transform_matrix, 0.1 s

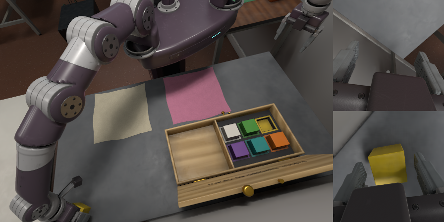R 362 -692 824, 10 -13 -99, -79 -61 0, 81. L 304 324 978, 0 0 -100, -99 -16 0, 94. Base. Camera 530 -333 1475, -44 17 -88, 53 84 -10
right matrix: 0.598 -0.795 0.103 0.362 -0.784 -0.607 -0.130 -0.692 0.166 -0.003 -0.986 0.824; gripper: 0.081
left matrix: 0.165 -0.986 -0.003 0.304 -0.986 -0.165 0.003 0.324 -0.004 0.002 -1.000 0.978; gripper: 0.094
base: 0.000 0.000 0.000

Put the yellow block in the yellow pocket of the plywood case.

right matrix: 0.598 -0.795 0.105 0.362 -0.783 -0.607 -0.133 -0.692 0.169 -0.003 -0.986 0.824
left matrix: 0.165 -0.986 -0.003 0.304 -0.986 -0.165 0.003 0.324 -0.003 0.002 -1.000 0.977
